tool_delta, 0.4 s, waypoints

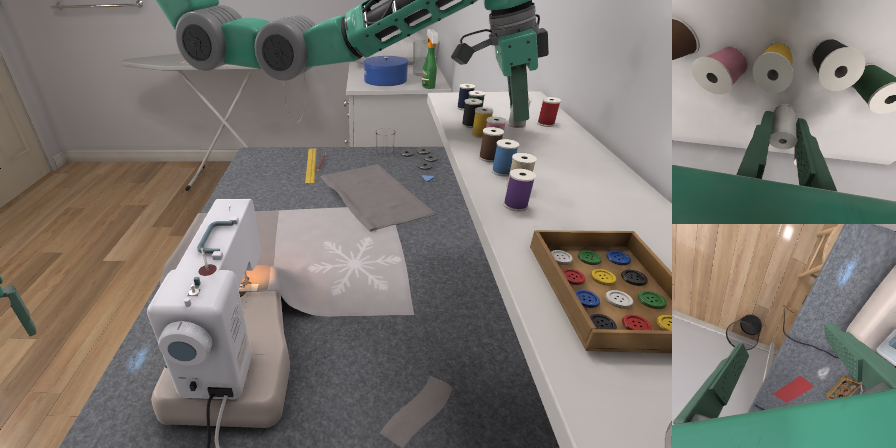R -569 516 462, 0 100 0, 81 0 58, 104. L 299 253 692, 26 97 -5, 20 0 98, 27. Base. Camera 738, -2 55 83, 100 3 0

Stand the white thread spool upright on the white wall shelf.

R500500500 L501499504500500500473 B500500500
